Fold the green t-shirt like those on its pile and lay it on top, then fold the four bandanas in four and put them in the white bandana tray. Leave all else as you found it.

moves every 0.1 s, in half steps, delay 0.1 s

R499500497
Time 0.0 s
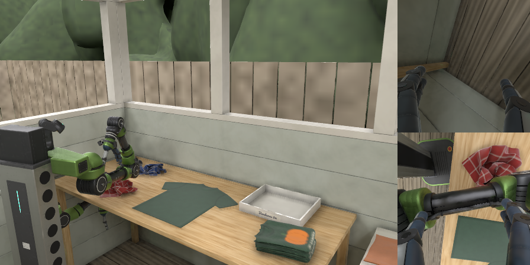C514 R372654694500600500538500592126t500425646i512574647m488574647e388679736 L334796795529588538469547417126t500575645i512426647m488426647e275752718

B498500500
B491500500
B482500500
B472500500
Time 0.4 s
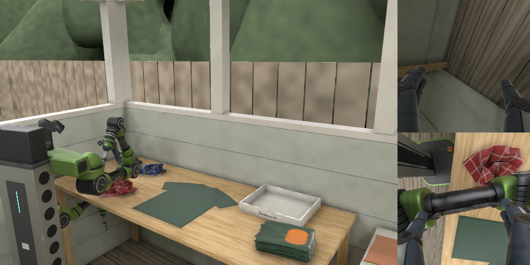C514 R372654692500600499538501592126t500425646i512574647m488574647e387679734 L334796793529588538469546417126t500575645i512426647m488426647e275752717

B463500500
B455500500
B448500500
B442500500
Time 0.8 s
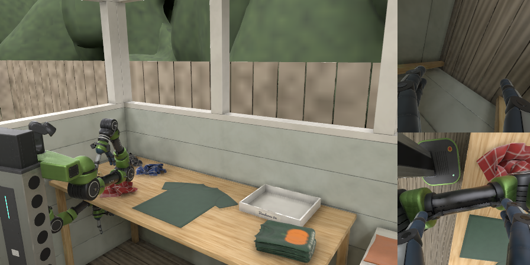C514 R364654674500600500538500592126t500425646i512574647m488574647e380679716 L327796776529588538469546417126t500575645i512426647m488426647e267752699

R498502499 B437500500
L499500497 B433500500
B429500500
B427500500
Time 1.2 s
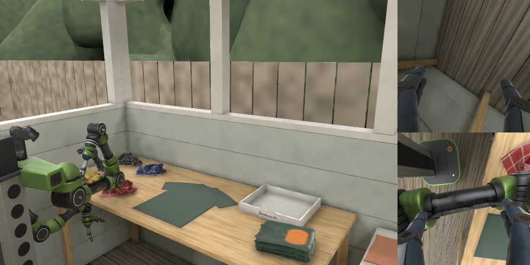C514 R354654649500600500538500592126t500425646i512574647m488574647e369679691 L316796750529588538469547417126t500575645i512426647m488426647e256752673

B426500500
B427500500
B429500500
B432500500
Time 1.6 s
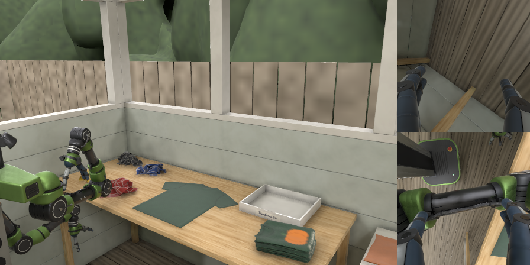C514 R343654624500600500538500592126t500425646i512574647m488574647e360679670 L305796725529588538469547417126t500575645i512426647m488426647e248752652

B436500500
B441500500
B448500500
B455500500
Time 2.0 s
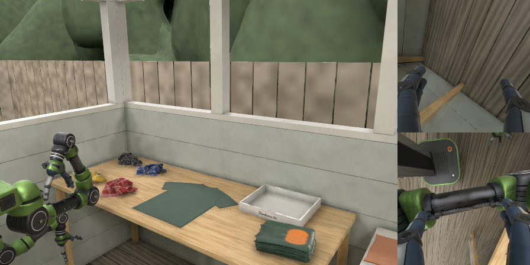C514 R333654600500600500538500592126t500425646i512574647m488574647e350680645 L296796701529588539469547417126t500575645i512426647m488426647e237752627

B463500500
B471500500
B480500500
B490500500
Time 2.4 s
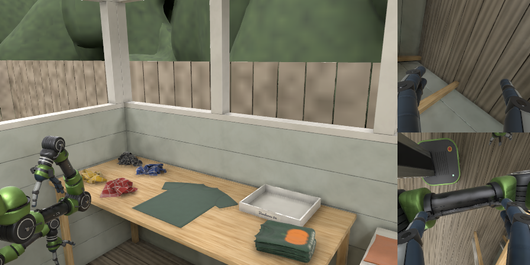C514 R328654586500600500538500592126t500425646i512574647m488574647e343679628 L290796687529588539469547417126t500575645i512426647m488426647e230752611

hold
hold
hold
hold
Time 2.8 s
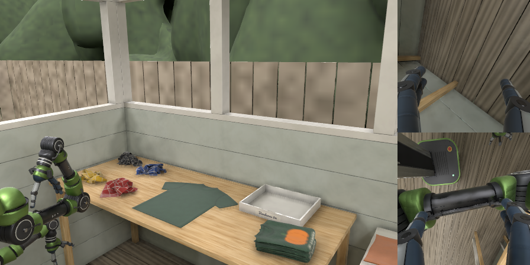C514 R327654586500600500538500592126t500425646i512574647m488574647e343679628 L290796687529588538469547417126t500575645i512426647m488426647e230752610

hold
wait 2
R499500497 L500498500
R499494497e500494500 L500494500e500494500
R499486497e500486500 L500486500e500486500
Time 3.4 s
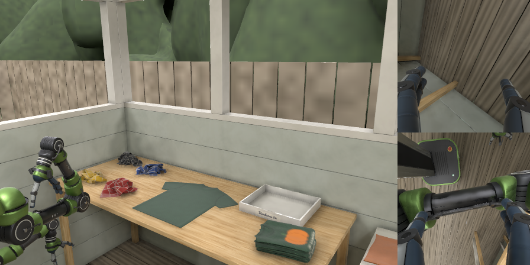C514 R327654586500600500538500592126t500425646i512574647m488574647e343679628 L290796687529588538469547417126t500575645i512426647m488426647e230752610

R498478499e500478500 L498478499e500476500
R498470499e500470500 L498468499e500466500
R498460499e500462500 L499460497e500458500
R499452497e500452500 L501452498e500450500
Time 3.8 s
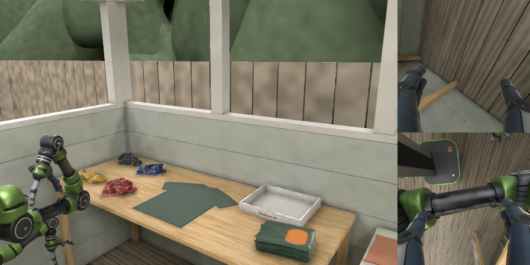C514 R327650586500600500538500592126t500425646i512574647m488574647e343675628 L290792687529588538469547417126t500575645i512426647m488426647e230747610

R499444497e500442500 L501444498e500444500
R499436497e502436501 L500434500e502440501
R498430499e502430501 L500430500e501440503
R498432499e501432503 L498432499e501440503
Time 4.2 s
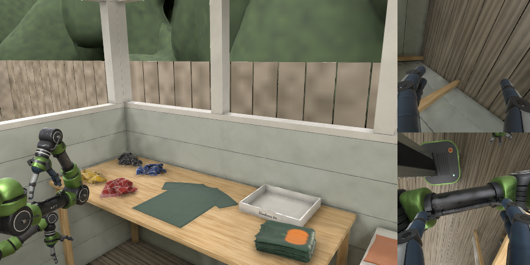C514 R327642586500600500538500592126t500425646i512574647m488574647e343668628 L290785687529588538469547417126t500575645i512426647m488426647e230741610

R498438499e500438500 L498438499e500442500
R499442497e500442500 L498442499e500442500
R499444497e500444500 L498442499e500442500
R499444497e500442500 L500442500e500442500
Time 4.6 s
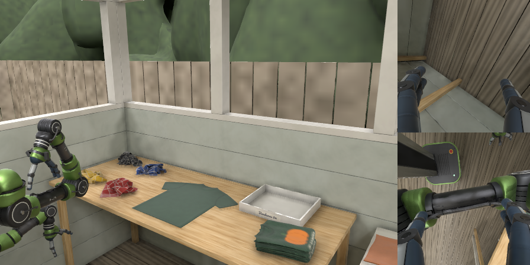C514 R327631586500600500538500592126t500425646i512574647m488574647e343655628 L290773687529588538469547417126t500575645i512426647m488426647e230730610

R499442497e500442500 L500440500e500442500
R498444499e500444500 L501442498e500442500
R498442499e500442500 L501442498e500442500
R498444499e500444500 L499444497e500442500
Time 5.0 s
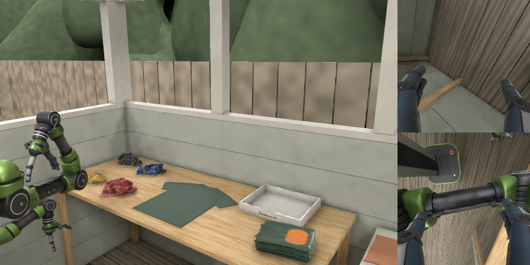C514 R327623586500600500538500592126t500425646i512574647m488574647e343649628 L290765687529588538469547417126t500575645i512426647m488426647e230723610

R499444497e500444500 L498444499e500442500
R499442497e500442500 L498442499e500442500
R499442497e500442500 L498442499e500440500
R499440497e500440500 L500440500e500440500
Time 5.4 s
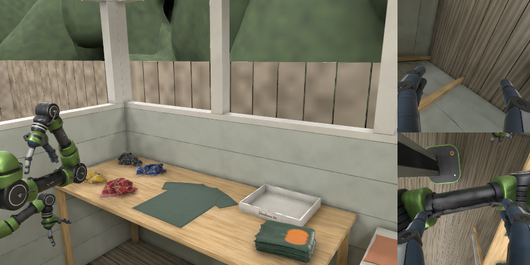C514 R327614586500600500538500592126t500425646i512574647m488574647e343640628 L290757687529588538469547417126t500575645i512426647m488426647e230714610

R499442497e500440500 L500440500e500440500
R499442497e500442500 L500442500e500440500
R498444499e500444500 L499444497e500440500
R498442499e500442500 L499440497e500440500
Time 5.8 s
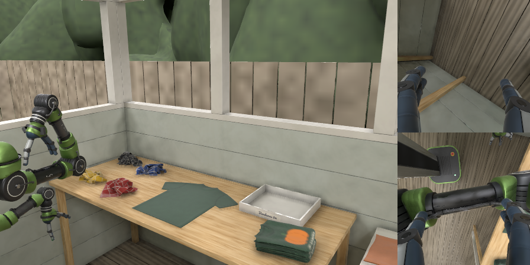C514 R327605586500600500538500592126t500425646i512574647m488574647e343630628 L290747687529588538469547417126t500575645i512426647m488426647e230705610

R498442499e500442500 L499442497e500440500
R499440497e500440500 L500438500e500440500
R499442497e500442500 L500442500e502440501
R499440497e500440500 L500440500e500440500
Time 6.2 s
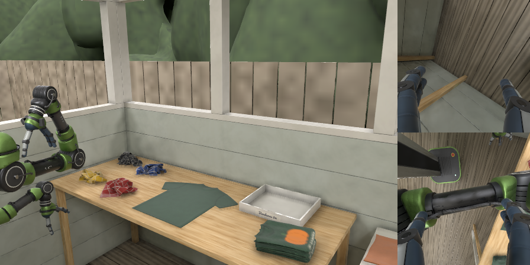C514 R327595586500600500538500592126t500425646i512574647m488574647e343619628 L290737687529588538469547417126t500575645i512426647m488426647e230693610

R499442497e500442500 L498442499e500440500
R499442497e500442500 L499440497e500440500
R499442497e500442500 L499440497e500440500
R499442497e500440500 L499440497e500440500
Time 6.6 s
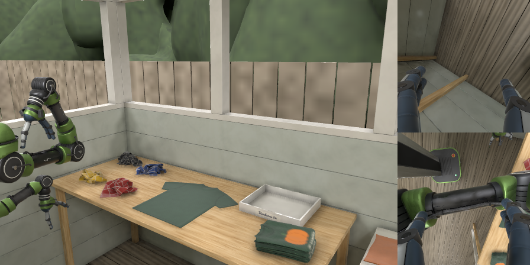C514 R327585586500600500538500592126t500425646i512574647m488574647e343610628 L290728687529588538469547417126t500575645i512426647m488426647e230684610

R498442499e500442500 L498442499e500440500
R498440499e500440500 L498440499e500440500
R498442499e500442500 L500442500e500440500
R499442497e500442500 L500442500e502440501
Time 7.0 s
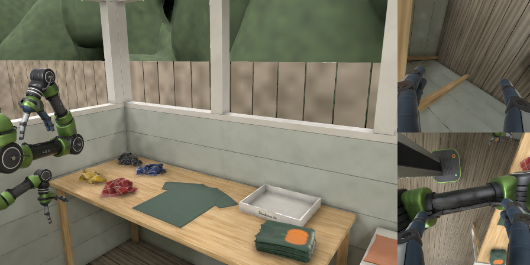C514 R327577586500600500538500592126t500425646i512574647m488574647e343603628 L290720687529588538469547417126t500575645i512426647m488426647e230677610

R497444496e500442500 L501442498e502440501
R499442497e500442500 L499442497e500440500
R499442497e500440500 L499440497e500440500
R499440497e500440500 L498440499e500440500
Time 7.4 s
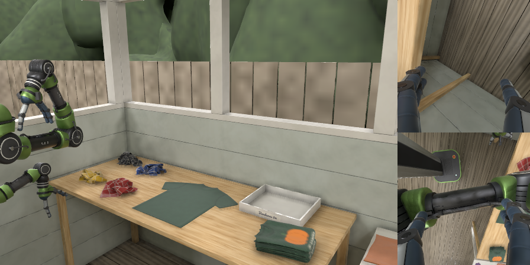C514 R327568586500600500538500592126t500425646i512574647m488574647e343594628 L290711687529588538469547417126t500575645i512426647m488426647e230668610

R499442497e500442500 L498442499e500440500
R499448497e498448499 L498448499e500440500
R497454496e499456497 L498454499e500442500
R497464496e498464499 L499464497e500452500
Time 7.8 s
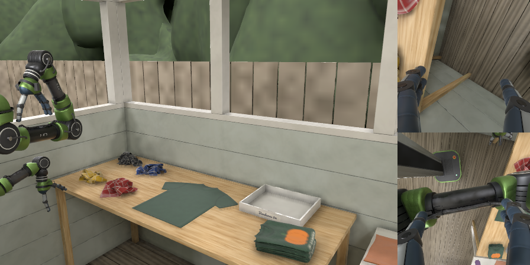C514 R327558586500600500538500592126t500425646i512574647m488574647e343583628 L290701687529588538469547417126t500575645i512426647m488426647e230656610

R496472498 L501472498e500466500
R498482499 L501482498e500480500
hold
hold
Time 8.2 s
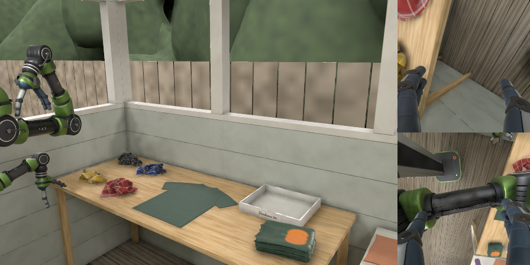C514 R327554586500600500538500592126t500425646i512574647m488574647e342580628 L290697687529588538469547417126t500575645i512426647m488426647e230652610

L498498499
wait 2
R499498497 L498498499
R499490497e500490500 L498490499e500490500
R499478497e500478500 L499476497e500476500
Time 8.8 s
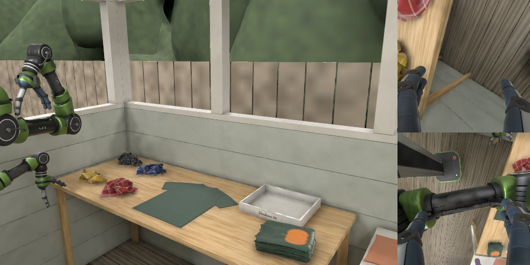C514 R327554586500600500538500592126t500425646i512574647m488574647e343579628 L290696687529588538469547417126t500575645i512426647m488426647e230652610

R497462496e500460500 L501460498e500458500
R497446496e500446500 L499444497e502448501
R497434496e501434503 L499434497e501442503
R499432497e501430503 L498430499e501440503
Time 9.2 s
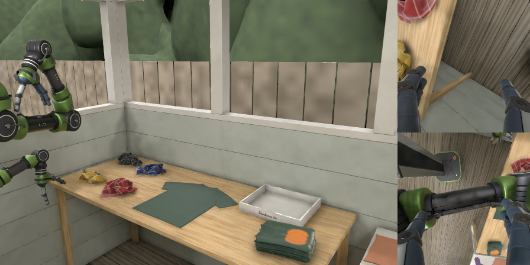C514 R327549586500600500538500592126t500425646i512574647m488574647e343574628 L290691687529588538469547417126t500575645i512426647m488426647e230647610

R499434497e500434500 L498434499e501440503
R499440497e500440500 L498438499e501440503
R499442497e500442500 L499442497e502440501
R499442497e500442500 L501442498e502440501
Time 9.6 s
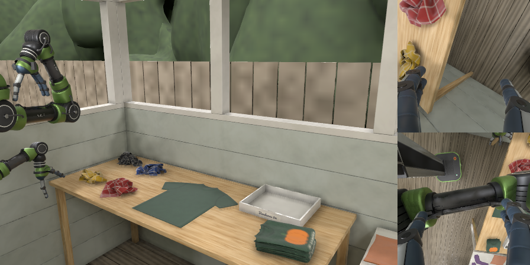C514 R327538586500600500538500592126t500425646i512574647m488574647e343564628 L290681687529588538469547417126t500575645i512426647m488426647e230638610

R499440497e500440500 L501440498e502440501
R499442497e500442500 L498442499e502440501
R496442498e500442500 L498442499e500440500
R496442498e500442500 L498442499e500440500
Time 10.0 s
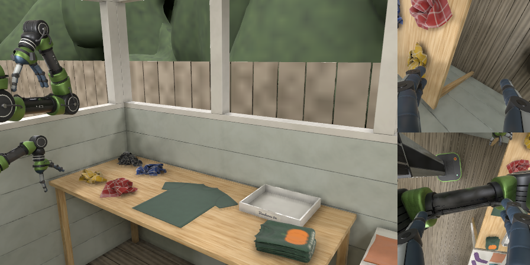C514 R327528586500600500538500592126t500425646i512574647m488574647e343552628 L290670687529588538469547417126t500575645i512426647m488426647e230627610

R496442498e500442500 L499442497e500440500
R499446497e500446500 L499446497e500440500
R499456497e499456497 L499454497e498442499
R499470497 L499468497e500458500
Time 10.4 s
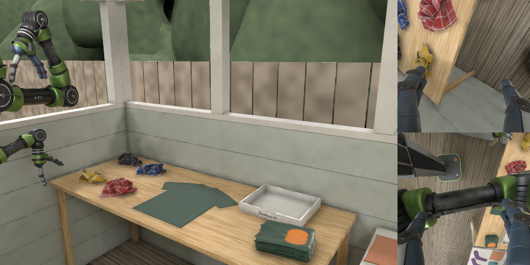C514 R327520586500600500538500592126t500425646i512574647m488574647e343546628 L290663687529588538469547417126t500575645i512426647m488426647e230620610

hold
L498494499
hold
hold
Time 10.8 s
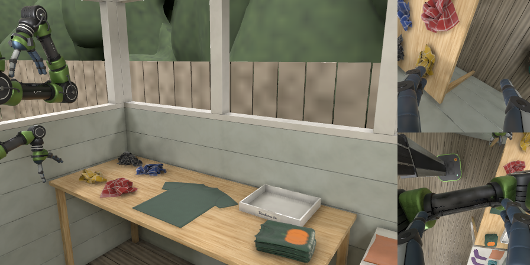C514 R327516586500600500538500592126t500425646i512574647m488574647e343542628 L290659687529588538469547417126t500575645i512426647m488426647e230615610

B501500499
B504499497
B508498493
B513496489
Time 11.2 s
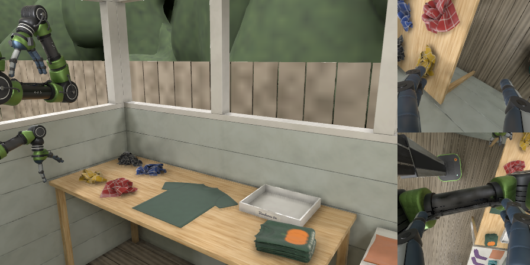C514 R328516586500600500539500592126t500425646i512574647m488574647e343542628 L291658687529588538468547417126t500575645i512426647m488426647e230615611

B517495486
B522494483
B526493479
B530491475
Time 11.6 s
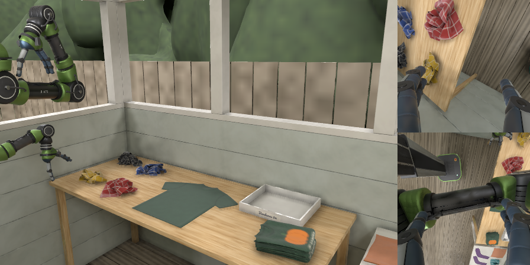C514 R335516589500600500543500590126t500425646i512574647m488574647e351542630 L302659692531588537465547419126t500575645i512426647m488426647e237614617

B533490472
B537489469
B540488466
B543487464
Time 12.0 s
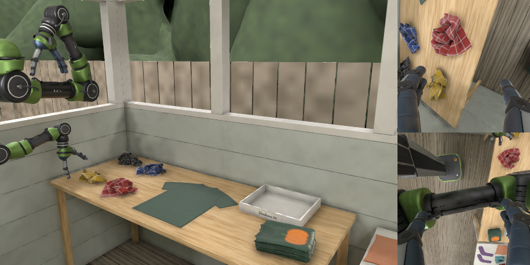C514 R348516594500600500550500586126t500425646i512574647m488574647e366542633 L324659699534588534458547422126t500575645i512426647m488426647e252614629

B546486461
B549485459
B552484457
B554484455
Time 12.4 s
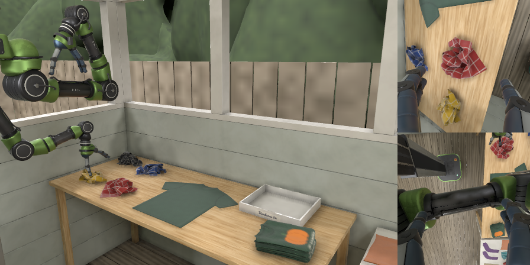C514 R366516598500600500560500580126t500425646i512574647m488574647e388542634 L355659705538588530449547427126t500575645i512426647m488426647e275614643

B555483453
B556482452
B558482452
B559482451
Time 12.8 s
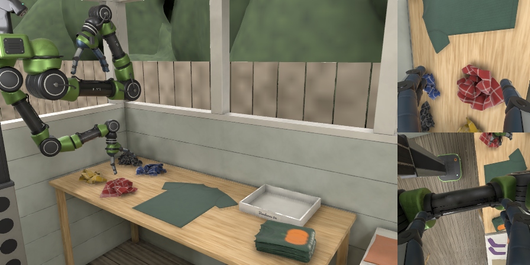C514 R392516600500600500571500570126t500425646i512574647m488574647e422542633 L397659708542588524439547436126t500575645i512426647m488426647e312614661

B559482451
B559481450
B558481450
B558482451
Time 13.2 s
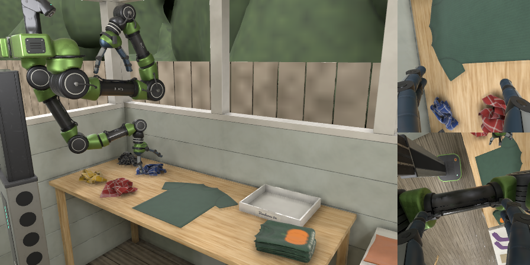C514 R416516599500600500581500559126t500425646i512574647m488574647e451542627 L436659705545588518430547445126t500575645i512426647m488426647e345615670

B557483452
B556483453
B554483454
B553483456
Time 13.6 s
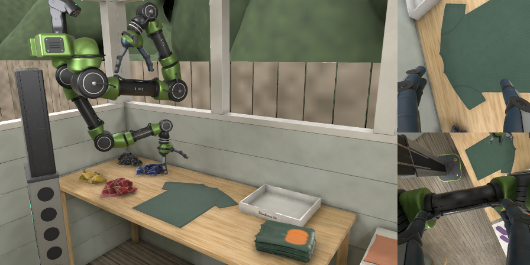C514 R435516596500600500587500549126t500425646i512574647m488574647e470542620 L468659699546588512424547454126t500575645i512426647m488426647e370615674

B551484457
B548485460
B545487462
R491500500 B542488465
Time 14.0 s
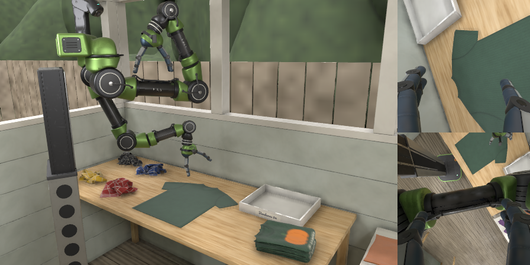C514 R457516589500600500593500537126t500425646i512574647m488574647e498542607 L503659686548588506419546465126t500575645i512426647m488426647e406615675

B539489467
B536489470
B532490473
B528492477
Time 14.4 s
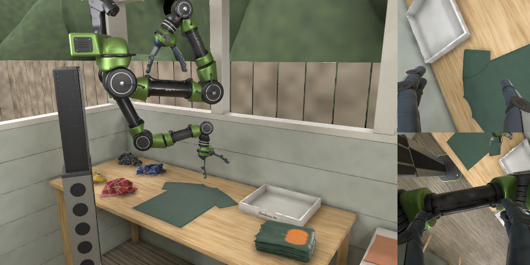C514 R469516583500600500596500529126t500425646i512574647m488574647e509542599 L523659677548588502416547471126t500575645i512426647m488426647e423615674

B524493480
B520494483
B516496487
B511498491
